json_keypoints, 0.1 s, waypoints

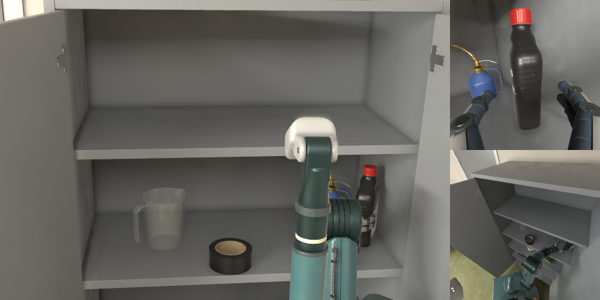R 201 -548 112, 8 -100 1, -100 -8 0, 85, tips 0 -49 123, 10 50 124, -10 50 124. Camera -444 832 786, 59 -74 -32, -78 -63 2
{"arm": {"points": [191.7, -428.8, 111.2, 253.6, -544.2, 111.8, 149.2, -552.6, 111.8], "thumb": [0.0, -49.1, 123.3], "index": [9.7, 50.0, 124.0], "middle": [-9.7, 50.0, 124.0]}}

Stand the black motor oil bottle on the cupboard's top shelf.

{"arm": {"points": [189.9, -459.9, 109.7, 253.2, -573.8, 110.2, 152.3, -584.7, 110.1], "thumb": [0.0, -49.5, 121.7], "index": [9.7, 46.6, 122.7], "middle": [-9.7, 46.6, 122.7]}}
